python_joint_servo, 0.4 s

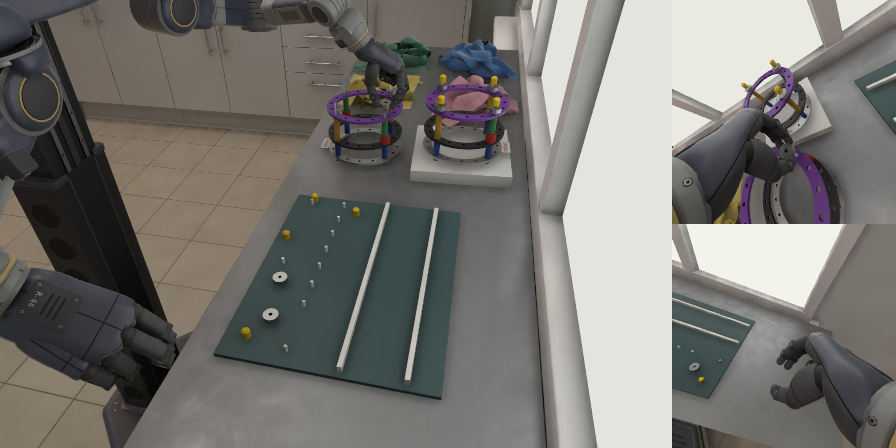R joints 92 58 -43 98 80 -99 1, 380 -451 231, 3 34 -94, 100 -9 0, 32, tips 15 23 125, 24 70 126, 7 70 125, -10 40 66, -21 39 60. L joints 71 74 -81 107 50 -77 46, 504 319 158, 0 0 -100, -98 -21 0, 18, tips 14 -30 124, 24 -62 125, 6 -63 125, -10 -43 56, -22 -41 51. Torso joints 665. Base. Camera 675 -721 641, -22 76 -62, 97 24 -4
right.servo_j([1.605, 1.008, -0.758, 1.708, 1.391, -1.728, 0.020])
right.gripper.move(0.032)
right.move_thumb(0.015, 0.023, 0.125)
right.move_index(0.024, 0.070, 0.126)
right.move_middle(0.007, 0.070, 0.125)
right.move_ring(-0.010, 0.040, 0.066)
right.move_little(-0.021, 0.039, 0.060)
left.servo_j([1.232, 1.290, -1.416, 1.872, 0.877, -1.339, 0.809])
left.gripper.move(0.018)
left.move_thumb(0.014, -0.030, 0.124)
left.move_index(0.024, -0.062, 0.125)
left.move_middle(0.006, -0.063, 0.125)
left.move_ring(-0.010, -0.043, 0.056)
left.move_little(-0.022, -0.041, 0.051)
torso.move(0.665)
base.move(0.000, 0.000, 0.000)

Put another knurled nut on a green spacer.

right.move_index(0.024, 0.071, 0.126)
right.move_ring(-0.010, 0.040, 0.065)
left.servo_j([1.237, 1.266, -1.439, 1.868, 0.849, -1.322, 0.808])
left.gripper.move(0.003)
left.move_thumb(0.016, -0.041, 0.121)
left.move_index(0.023, -0.057, 0.124)
left.move_middle(0.006, -0.059, 0.123)
left.move_little(-0.021, -0.041, 0.052)
